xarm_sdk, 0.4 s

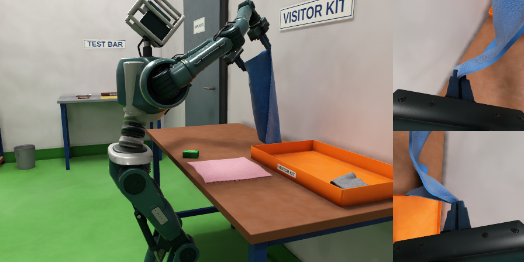R 610 27 516, 63 15 -76, 69 34 64, 2. L 587 221 409, 67 -3 -74, -71 -30 -63, 3. Base. Camera -229 -1385 434, 31 93 -20, 95 -32 -1
right.set_servo_cartesian([609.7, 27.0, 515.8, 139.8, 6.6, 110.7])
right.set_gripper_position(19)
left.set_servo_cartesian([586.9, 220.7, 409.4, -139.7, -12.8, -77.6])
left.set_gripper_position(22)
base.move(0.0, 0.0, 0.0)

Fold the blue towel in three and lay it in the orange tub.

right.set_servo_cartesian([620.2, 12.7, 552.1, 133.0, -2.5, 98.1])
right.set_gripper_position(0)
left.set_servo_cartesian([612.8, 243.3, 507.3, -132.8, 0.5, -85.6])
left.set_gripper_position(0)
